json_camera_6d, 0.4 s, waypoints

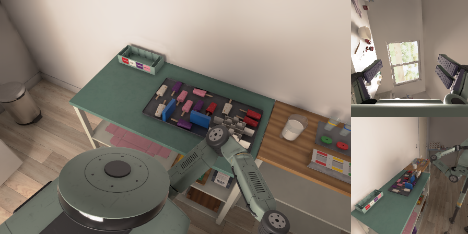R 201 435 458, -23 58 -78, 3 -80 -61, 120. Base. Camera 1124, 2 -61 -79
{"arm": {"position": [0.201, 0.435, 0.458], "rotation": [0.973, 0.165, -0.163, 0.034, -0.795, -0.605], "gripper": 0.120}, "base": [0.000, 0.000, 0.000]}

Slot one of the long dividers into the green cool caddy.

{"arm": {"position": [0.258, 0.476, 0.467], "rotation": [0.708, 0.470, 0.527, 0.698, -0.580, -0.421], "gripper": 0.120}, "base": [0.000, 0.000, 0.000]}
